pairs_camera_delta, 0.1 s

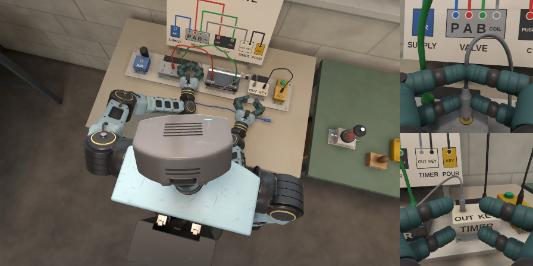R 228 -156 1118, 37 -89 26, 93 36 -10, 23, tips 19 -19 109, 19 20 109, -19 20 109, -19 -20 109. L -38 -319 1177, 10 -96 27, 99 10 -2, 0, tips 19 5 108, 19 -7 108, -19 -12 108, -19 11 108. Base. Camera 1136, 0 -27 -96

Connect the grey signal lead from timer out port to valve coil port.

R: position x=+0 y=+0 z=+0 thumb thumb_x=+0 thumb_y=+0 thumb_z=-1 index index_x=+0 index_y=+0 index_z=+0 middle middle_x=+0 middle_y=+0 middle_z=+0 ring ring_x=+0 ring_y=+0 ring_z=+0 | L: position x=+0 y=+2 z=+7 rotation rx=+0.0 ry=-0.1 rz=+0.1 thumb thumb_x=+0 thumb_y=-9 thumb_z=-8 index index_x=+0 index_y=+15 index_z=-13 middle middle_x=+0 middle_y=+15 middle_z=-12 ring ring_x=+0 ring_y=-15 ring_z=-13 | base forward=+0 left=+0 turn_left=+0.0
